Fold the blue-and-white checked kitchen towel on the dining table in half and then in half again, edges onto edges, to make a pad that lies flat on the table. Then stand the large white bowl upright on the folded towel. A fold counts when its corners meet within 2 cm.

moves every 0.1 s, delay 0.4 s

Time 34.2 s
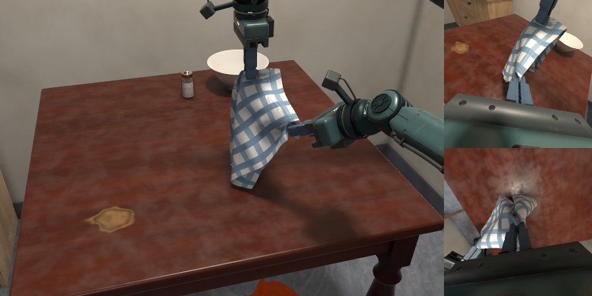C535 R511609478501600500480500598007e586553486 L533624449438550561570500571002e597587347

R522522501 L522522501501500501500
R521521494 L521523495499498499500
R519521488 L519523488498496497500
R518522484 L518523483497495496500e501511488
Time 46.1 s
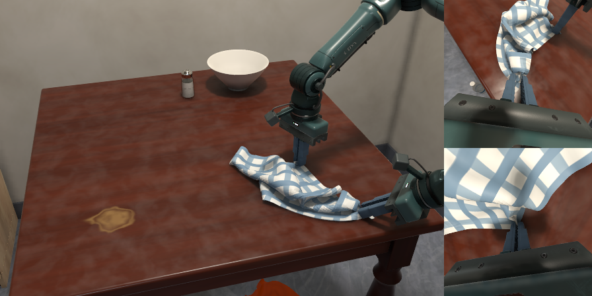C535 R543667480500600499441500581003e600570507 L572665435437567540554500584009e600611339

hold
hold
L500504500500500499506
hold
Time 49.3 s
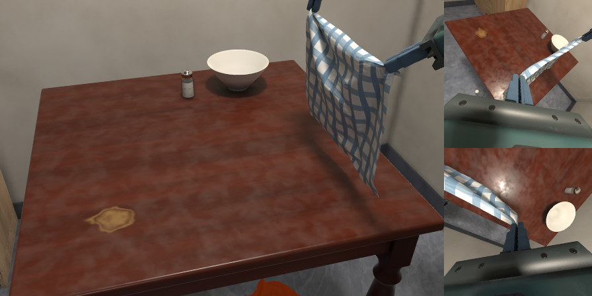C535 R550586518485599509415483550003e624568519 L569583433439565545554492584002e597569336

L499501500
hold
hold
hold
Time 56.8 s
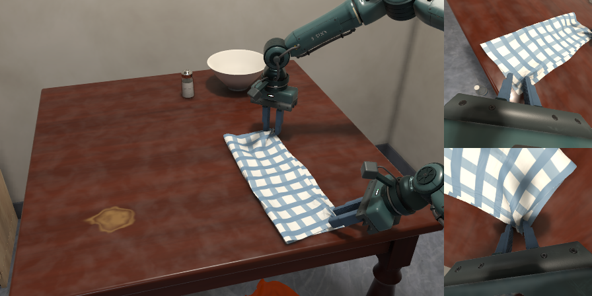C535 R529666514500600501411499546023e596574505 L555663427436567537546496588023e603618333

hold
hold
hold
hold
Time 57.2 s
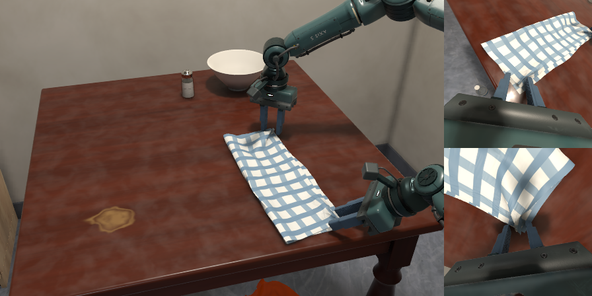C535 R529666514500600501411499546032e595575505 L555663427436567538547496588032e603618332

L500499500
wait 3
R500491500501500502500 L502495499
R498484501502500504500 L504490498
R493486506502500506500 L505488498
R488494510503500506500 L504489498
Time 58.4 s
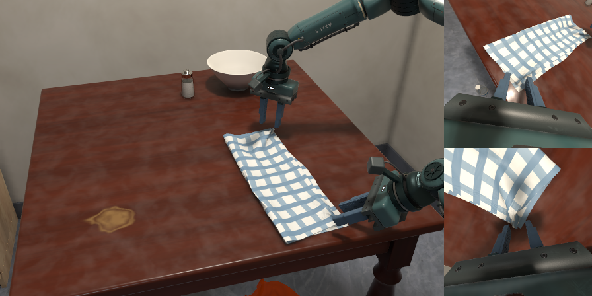C535 R527661516493600504411492546032e598572507 L557658426436567538547496588032e602617331

R499509501 L504492498
R500501500 L504492497
R500493500 L503493497
R500486500 L503493498
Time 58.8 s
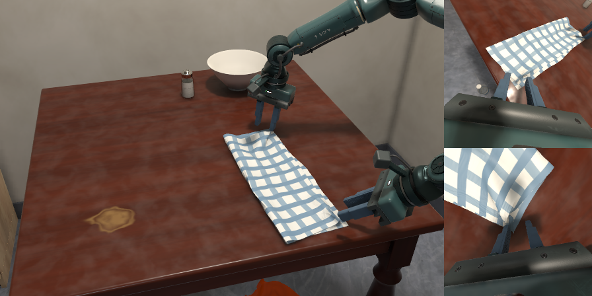C535 R525665518488599506412486545032e598574506 L558655425436567538547496588032e602615329

R500488500 L503495499e499496499
R500495500 Le499496500
hold
hold
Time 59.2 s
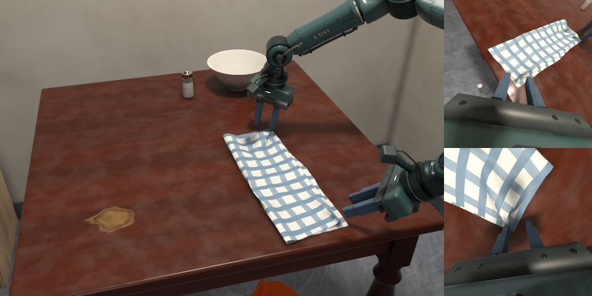C535 R525664518488599506412486545032e597574506 L560651423436567538547496588032e601614328

R501487499
R502474498
R502471493499502500500 L500498497
R502475488499505499507 L500496492
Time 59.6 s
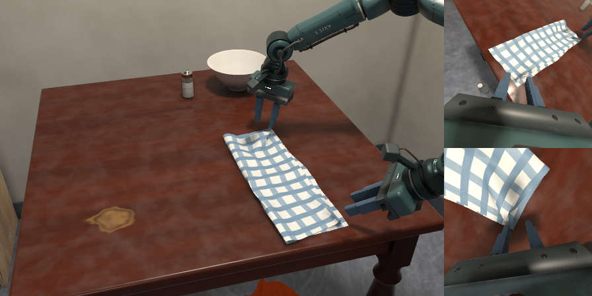C535 R525661518488599506412486545032e598572507 L561650423436567538547496588032e601612327

R502480477498511498500 L500491484
R503485465497517497509 L501487475
R503491454497522497500 L501483467
R503495446496526496508 L501480462
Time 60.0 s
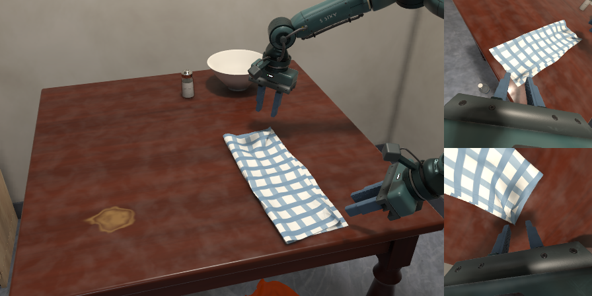C535 R525651516488599506413487548033e602569508 L561650422436567538547496588032e601612327

R503497444496528496500 L501479460e508484461
R503498445497528496505 L501479459e511483460
R503499451497524496500 L501481457e515484460
R502500460498518496500 L501484458e518486462
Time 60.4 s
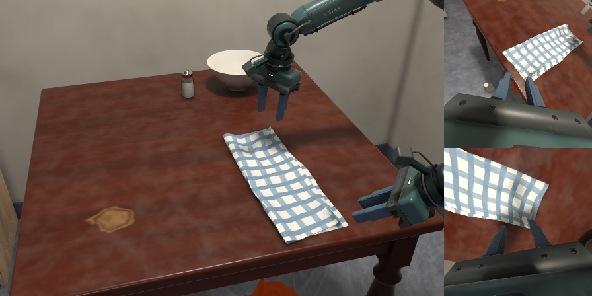C535 R526646499492600504430492571051e601562505 L561643410436567538547496588032e602609316

R502503472499512498500 L501486458500500499500e522488461
R501505481499507499500 L501487456e526488462
R501506488 L501490455e530489462
R500506491 L501490455e532490466
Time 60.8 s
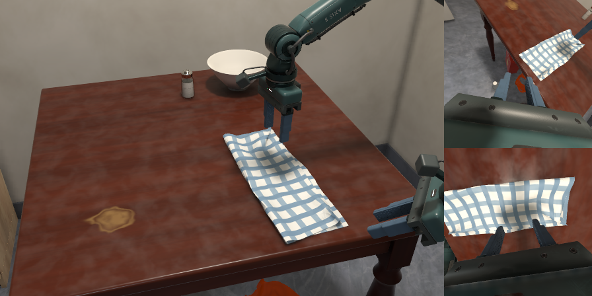C535 R528645475499600501464499593059e592554493 L561634389436567538547496588032e609601294

R501507491 L501491456e534490468
R500506492 L501491458e533489473
R500503495 L500495474e521494484
R500501499 L500498492e506497496
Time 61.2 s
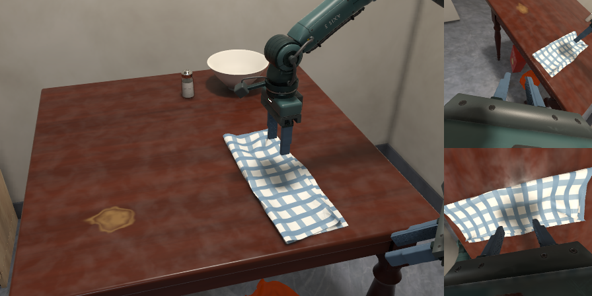C535 R528648469500600500470500595059e590554491 L562630372436567538547495588032e619597282

L500500500500499500500e500500500
hold
R500500500
hold
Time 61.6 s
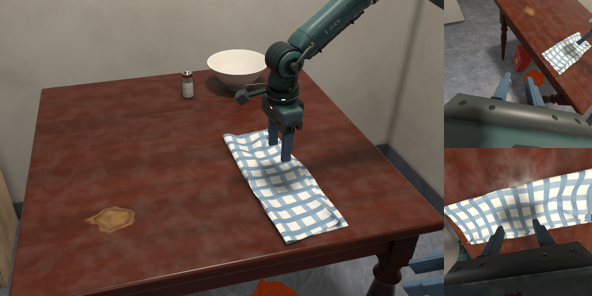C535 R528650466500600500469500595059e588554489 L562626358436567538547496588032e632593270

hold
hold
R500500501
hold
hold
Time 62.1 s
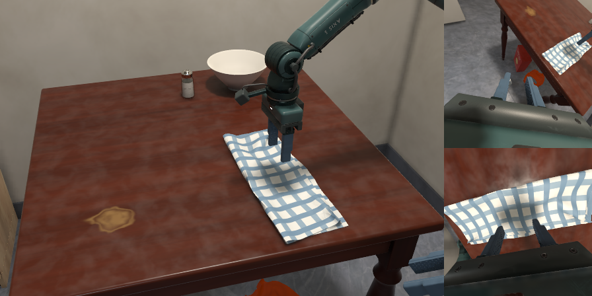C535 R528650466500600500469500595059e588554489 L562627358436567537547495588032e631594270

hold
R499510501
R497520502
R497522502500501500500
R497519501
R498517501
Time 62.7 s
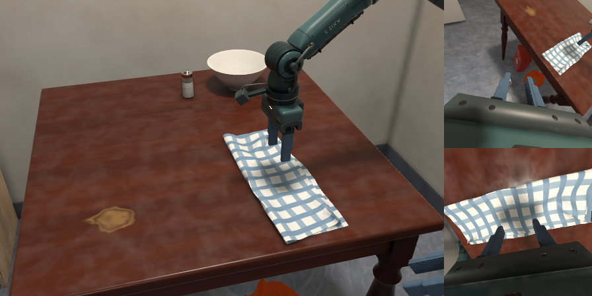C535 R528650466500600500469500595059e588554489 L562627358436567537547495588032e631594270

R499516501
R499514501
R499512500
R500507500
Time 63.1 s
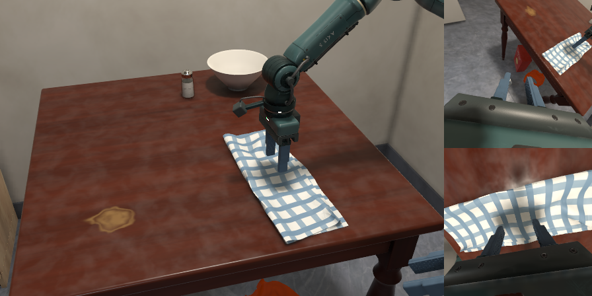C535 R527658467500600500470500595059e585559487 L562627358436567537547495588032e631594270

hold
R500500500
hold
hold
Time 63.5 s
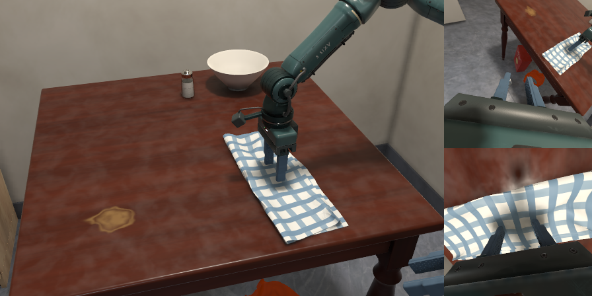C535 R527665467500600500470500595059e583563486 L562627358436567537547495588032e631594270

R500501500
R500502500
R500503500
R500503500
R500503500
R500503500
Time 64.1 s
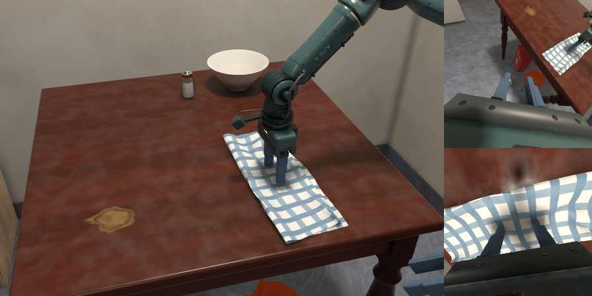C535 R527666467500600500470500595059e583563486 L562627358436567537547495588032e631594270

R500503500
R500504500
R500504500500500500500
hold
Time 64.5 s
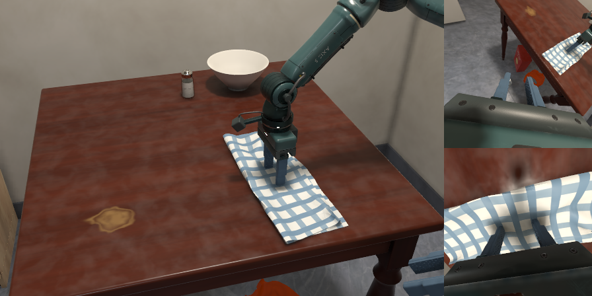C535 R527667467500600500470500595059e582564486 L562627358436567537547495588032e631594270

hold
R501503501499500500490
hold
R501503501499500499490
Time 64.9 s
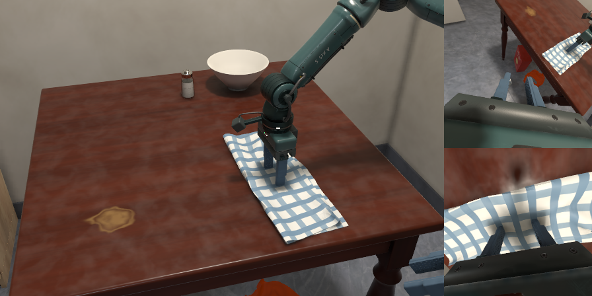C535 R526667467500600501470499595059e582563485 L562627358436567537547495588032e631594270

hold
hold
R502504500500500500490
R502504499500500500490
R501503499499500499490
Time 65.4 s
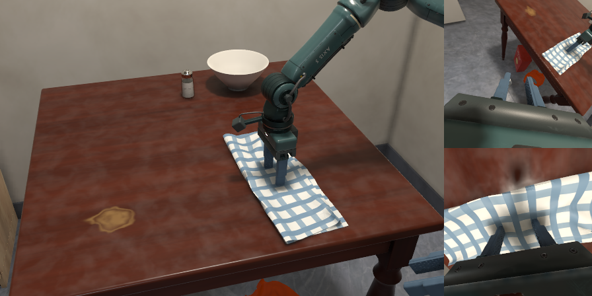C535 R527667467500600500470499595059e582564486 L562627358436567537547495588032e631594270

R500503500499500499490
R501503501499501500490
R502504500499500500490
R501504500500500499490
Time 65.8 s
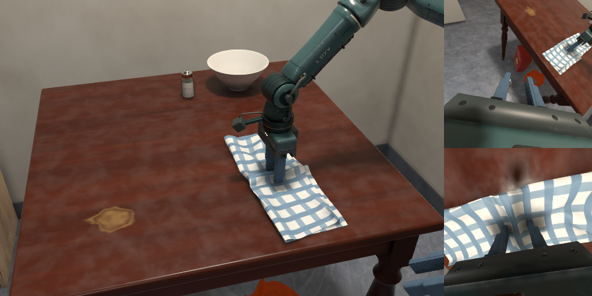C535 R527667467499600501470499595040e582563485 L562626358436567537547495588032e631594270

R500503500500500499490
R500503500499500499493
R501503500499500500495
hold
